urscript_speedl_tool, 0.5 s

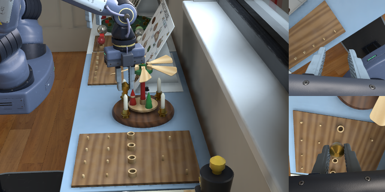R -61 553 1189, 0 100 0, 96 0 28, 25. L -195 491 1619, 0 100 0, -60 0 -80, 40. Base. Camera 743, 0 44 90, 100 1 0

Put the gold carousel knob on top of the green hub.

speedl(in_tool([0.193, 0.131, -0.099, 0.01, -0.01, -1.26]), a=5) # right
rq_move(212) # right
speedl(in_tool([0.000, 0.000, 0.000, 0.00, 0.00, 0.00]), a=5) # left
rq_move(162) # left
set_base([0.000, 0.000, 0.000])
